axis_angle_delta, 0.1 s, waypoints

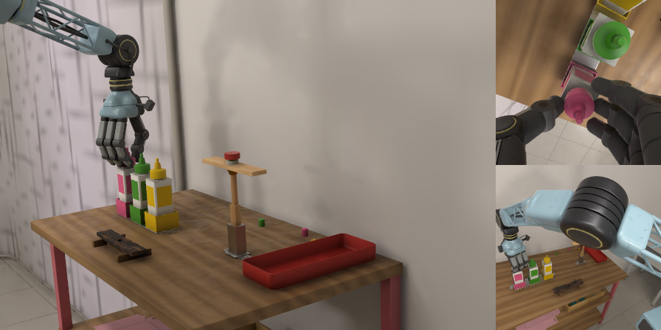R 678 599 162, 0 -1 -100, -87 -49 0, 35, tips 0 -30 176, 30 24 178, 0 29 180, -30 23 177. Camera 165 -1229 516, 42 88 -21, 90 -44 -5

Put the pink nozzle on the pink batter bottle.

position: 0.0 0.1 0.1; rotation: 0.06 -0.02 -1.00 0.6; gripper: 2.0; thumb: 0.0 0.4 -0.1; index: 0.0 0.0 0.0; middle: 0.0 -0.7 -0.2; ring: 0.0 0.0 0.0
